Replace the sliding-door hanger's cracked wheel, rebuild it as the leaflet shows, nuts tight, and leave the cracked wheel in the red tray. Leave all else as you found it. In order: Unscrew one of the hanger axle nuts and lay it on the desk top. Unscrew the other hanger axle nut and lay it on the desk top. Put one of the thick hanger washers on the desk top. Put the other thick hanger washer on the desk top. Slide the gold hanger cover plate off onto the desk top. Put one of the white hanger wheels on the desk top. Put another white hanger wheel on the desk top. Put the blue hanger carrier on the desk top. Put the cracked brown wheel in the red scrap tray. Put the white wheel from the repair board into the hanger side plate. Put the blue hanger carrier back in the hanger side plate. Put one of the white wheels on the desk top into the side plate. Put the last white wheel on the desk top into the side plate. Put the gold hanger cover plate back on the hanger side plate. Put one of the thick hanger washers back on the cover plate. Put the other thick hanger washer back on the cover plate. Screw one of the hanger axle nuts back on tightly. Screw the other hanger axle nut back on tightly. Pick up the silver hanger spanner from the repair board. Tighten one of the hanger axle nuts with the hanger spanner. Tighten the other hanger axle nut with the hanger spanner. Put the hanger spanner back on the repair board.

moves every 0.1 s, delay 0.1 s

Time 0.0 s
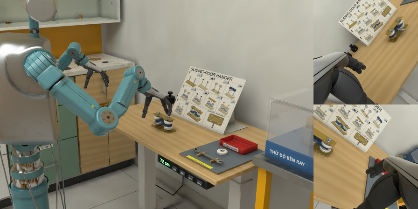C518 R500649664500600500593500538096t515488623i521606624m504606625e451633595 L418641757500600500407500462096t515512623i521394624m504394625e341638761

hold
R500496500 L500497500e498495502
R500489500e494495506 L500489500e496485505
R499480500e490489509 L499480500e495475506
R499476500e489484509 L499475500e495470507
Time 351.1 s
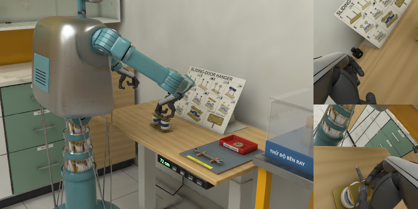C518 R511674721500600500404499530009t518530606i518564608m506543574e516606653 L459656790500600500404500470027t516482606i517424607m506456574e370595814

R499499500499441499500e494486553
R499500499499441499500
R500499499499442499500
R500500499499460499500
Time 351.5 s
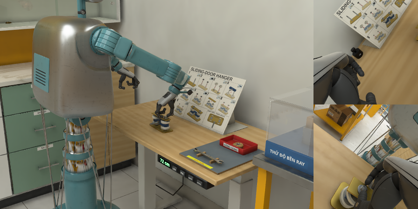C518 R510674721499600501415500447009t518530606i518564608m506543574e513602674 L459656790500600500404500470027t516482606i517424607m506456574e370595814

R501500500499483499500
hold
R500500500
hold
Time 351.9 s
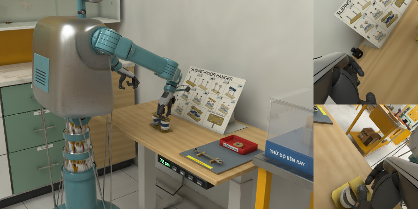C518 R510674721499600500440499420009t518530606i518564608m506543574e511601680 L459656790500600500404500470027t516482606i517424607m506456574e370595814

Rt500501501i500498500
Rt500505500i501495500
hold
Rt499503500i500495500
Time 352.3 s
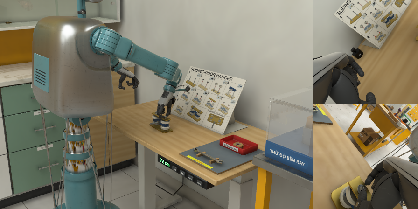C518 R510674721500600499439499420007t518531607i518562608m506543574e511601680 L459656790500600500404500470027t516482606i517424607m506456574e370595814

Rt500498500i500495500
Ri500495500
Rt500500499i500499499
Rt500504498i500499498m500500498
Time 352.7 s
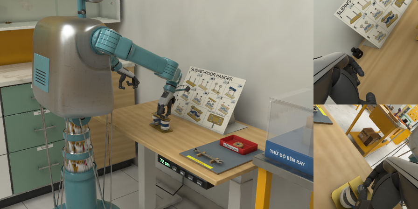C518 R510674721500600499439499420004t518531607i518557609m506543574e511601680 L459656790500600500404500470027t516482606i517424607m506456574e370595814

R501500500500502500500m500500497
R501500500501519500500i500498499m500500497
R500500501501542499500m500500497e509503478
R501500501500555499500t500501500i500497499m500500497
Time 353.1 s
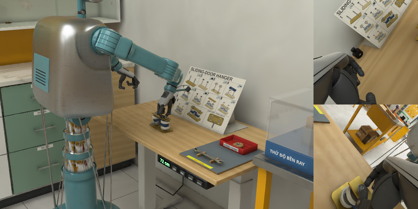C518 R510674721500600500431500428002t518534606i518558608m506543572e512601678 L459656790500600500404500470027t516482606i517424607m506456574e370595814

R501500500500559500500m500500497
R501500500500559501500m500500497
R502500500501559501500e506506445
R502501499501559500500
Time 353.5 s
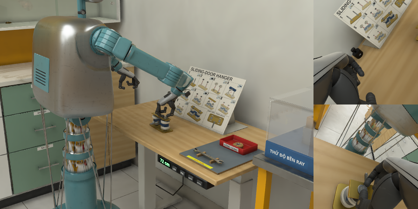C518 R511674721501600500400501502002t517534606i518557608m506544568e516604661 L459656790500600500404500470027t516482606i517424607m506456574e370595814

R502501499501559500500
R502500499501555501500
R501500498501550501500
R500500498501547500500e490503466
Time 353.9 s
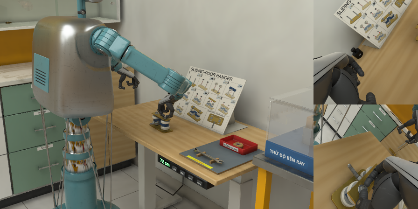C518 R512674721501600499435501576002t517534606i518558608m506543567e516605639 L459656790500600500404500470027t516482606i517424607m506456574e370595814

R500501498501545500500e484512472
R500501498501544500500
R499501498500545500500
R499501498500549500500
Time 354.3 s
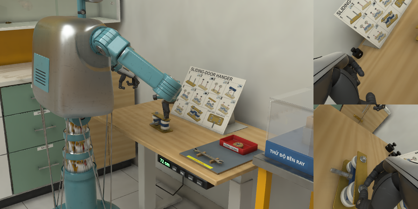C518 R512674721500600500496500600002t517534606i518558608m506543567e511609627 L459656790500600500404500470027t516482606i517424607m506456574e370595814

R500500498501552499500
R500500498501556499500
R499501498500558499500
R499501499500559499500
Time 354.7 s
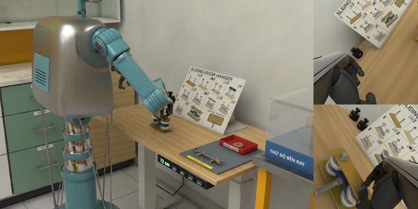C518 R512674720499600500565500576002t517534606i518558608m506543567e498623628 L459656790500600500404500470027t516482606i517424607m506456574e370595814

R499500499500560499500
R498500499499560499500e465522555
R498500499499551499500
R498500500499528499500
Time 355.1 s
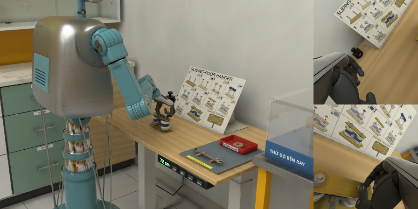C518 R512674720500600501600500500002t517534606i518557608m506543567e481636646 L459656790500600500404500470027t516482606i517424607m506456574e370595814

R499500500499509500500
Ri501496498m500501499
hold
Ri500498499
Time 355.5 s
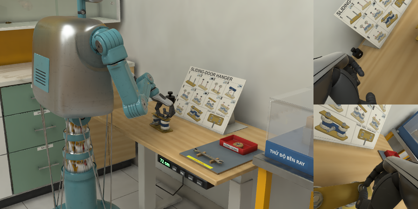C518 R512674719500600500597500475002t518534606i518558608m506544566e477637654 L459656790500600500404500470027t516482606i517424607m506456574e370595814

Rt500501500i500499500m500499501
Rt500499500i500501500
Rt500498500i500502500
Rt500497501i500503500
Rt500496501i499503500
Rt500498500i499504500m500500501
Rt500500499m500500504
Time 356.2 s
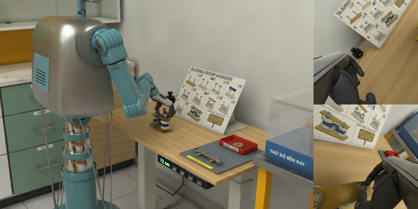C518 R511674719500600500597500475007t518530607i518561608m506543567e477637654 L459656790500600500404500470027t516482606i517424607m506456574e370595814

R501500500500491500500i500502499m500500505
R502500500500469500500m500500505
R502500501500450500500m500500502e528486452
R501500501500443500500m500500502
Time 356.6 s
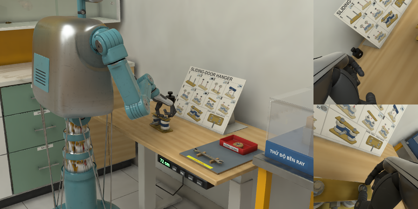C518 R512674720500600499600500504008t518530606i518564608m506543572e480636648 L459656790500600500404500470027t516482606i517424607m506456574e370595814

R500500501501441500500
R500500502501441501500e541464459
R500499501501442501500m500501501
R500499501500444501500
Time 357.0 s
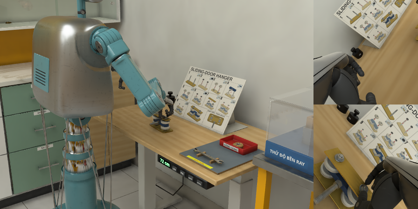C518 R512675720501600499562500578008t518530606i518564608m506543574e495625629 L459656790500600500404500470027t516482606i517424607m506456574e370595814

R500499501500446501500
R501499501501451502500
R502499501501456502500
R501499501500458501500
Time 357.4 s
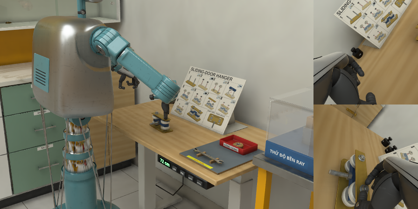C518 R512675720501600499491501600009t518530606i518564608m506544574e510610627 L459656790500600500404500470027t516482606i517424607m506456574e370595814

R499499502500456500500
R499499502501454501500
R499500502500449501500
R498500502500444501500
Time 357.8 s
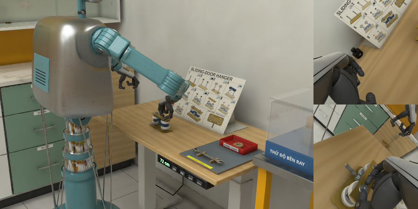C518 R512674721501600500432500574009t518530606i518564608m506544574e516605637 L459656790500600500404500470027t516482606i517424607m506456574e370595814

R497499501500442500500e503495556
R498499500500441500500
R499500499499441499500
R498500499499441499500e494489552
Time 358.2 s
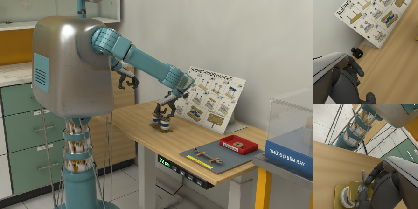C518 R511674721500600501400500498009t518530606i518564608m506544574e516604659 L459656790500600500404500470027t516482606i517424607m506456574e370594814

R499500499499441499500
R500500499499443499500
R500500499499460499500
R500500499499483499500
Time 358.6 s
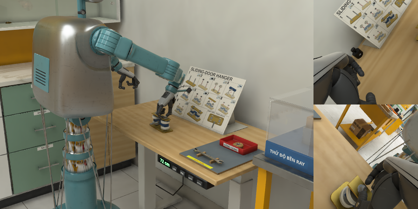C518 R510674721499600501433500425009t518530606i518564608m506544574e513601677 L459656790500600500404500470027t516482606i517424607m506456574e370595814

hold
hold
Rt500502500i500499500
Rt500505500i500495500
hold
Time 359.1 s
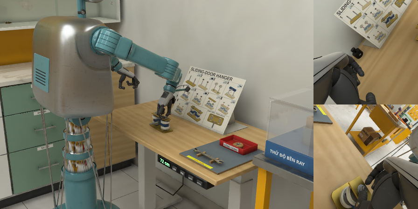C518 R510674720500600500439500421008t518531606i518564608m506544574e512600679 L459656790500600500404500470027t516482606i517424607m506456574e370595814

Rt500499500i501495500
Ri501495500
Ri501495500
Ri500495500
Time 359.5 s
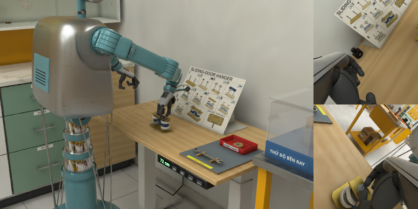C518 R510674720500600500439500421004t518531606i519557608m506544574e512600679 L459656790500600500404500470027t516482606i517424607m506456574e370595814

Rt500501499i500499499
R501500501500501500500t500503499i500499498m500500497
R501500501500519500500e503499493
R501500502500542499500t500503500i500497499m500500497
R502500501500555499500m500500497
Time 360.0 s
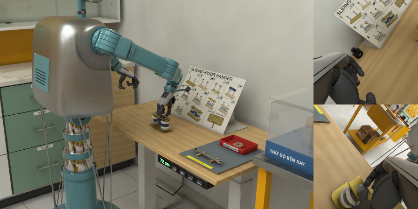C518 R510674721500600500431500428003t518533606i519557608m506544572e512600678 L459656790500600500404500470027t516482606i517424607m506456574e370595814

R502501501500558500500m500500497
R502501501501559500500m500500497e510506450
R502501500501559500500m500500497
R502501499501559500500
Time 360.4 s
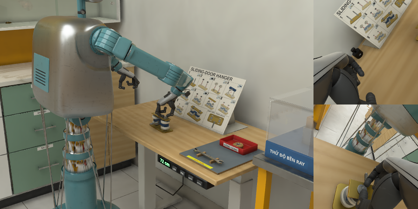C518 R511674721501600499400501502002t517533606i518557608m506544569e516603662 L459656790500600500404500470027t516482606i517424607m506456574e370595814

R503501499501558501500
R502501499501555501500e498498451
R501501498501551500500
R500501498501547500500e487509465
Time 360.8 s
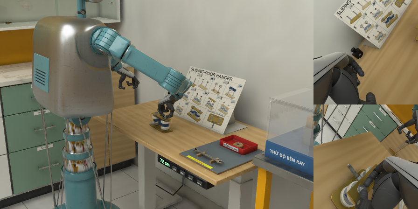C518 R512674721501600499435501576002t517533606i518557609m507544567e517604640 L459656790500600500404500470027t516482606i517424607m506456574e370595814

R500501498501545500500e477523470
R500502498501545500500
R500502498500547500500
R500502498500550499500
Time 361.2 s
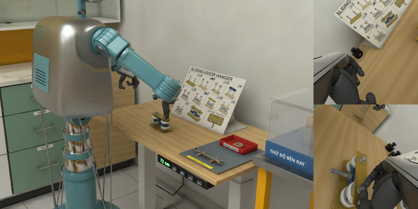C518 R512674721500600499497501600002t517533606i518557609m507544567e510610627 L459656790500600500404500470027t516482606i517424607m506456574e370595814

R499502498501553499500
R499501498501556499500
R499501498500558499500
R499502498500559499500
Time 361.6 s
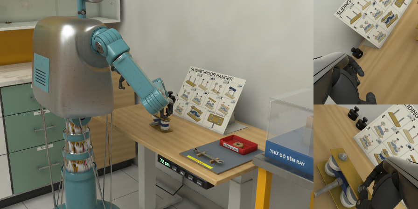C518 R512674720500600500566500575002t517533606i518557609m507544567e497624628 L459656790500600500404500470027t516482606i517424607m506456574e370595814

R499502499500560499500
R498501499499560499500
R498501499499548499500
R498501500499526499500e488503526
